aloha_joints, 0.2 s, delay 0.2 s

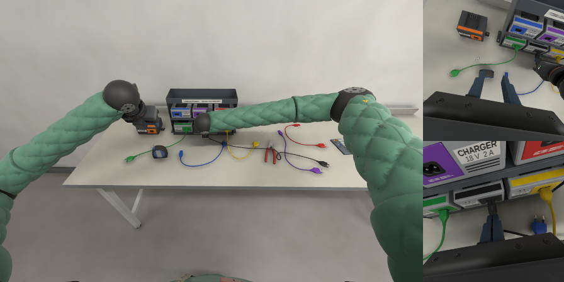R joints 87 26 -105 109 43 -76 94, 781 31 56, 61 0 -79, 0 -100 1, 1. L joints 49 53 -40 136 53 -104 60, 640 250 226, 52 0 -85, 0 -100 0, 36. Torso joints 640. Base. Head 0 43. Camera 138 2 604, 73 0 -69, 0 -100 0
[0.857, 0.926, -0.704, 2.382, 0.918, -1.809, 1.055, 0.33, 1.511, 0.455, -1.824, 1.911, 0.744, -1.324, 1.647, 0.01, 0.640, 0.000, 0.000, 0.000, 0.001, 0.751]

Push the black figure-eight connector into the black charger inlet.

[0.856, 0.927, -0.702, 2.387, 0.919, -1.810, 1.058, 0.33, 1.512, 0.457, -1.830, 1.922, 0.711, -1.329, 1.664, 0.30, 0.640, 0.001, 0.000, 0.000, 0.003, 0.750]
